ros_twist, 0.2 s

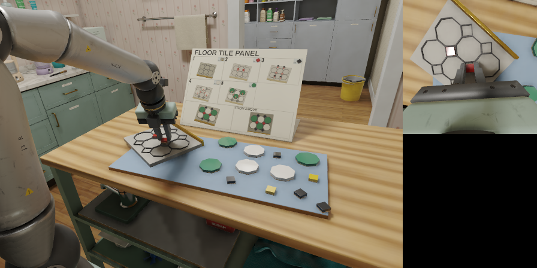R 474 30 52, 30 9 -95, 30 -96 0, 19. Camera -94 -420 411, 78 43 -45, 46 -89 -7

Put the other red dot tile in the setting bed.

twist: {linear: {x: -0.003, y: -0.002, z: -0.026}, angular: {x: 0.00, y: 0.00, z: 0.00}}
gripper: {position: 0.000}
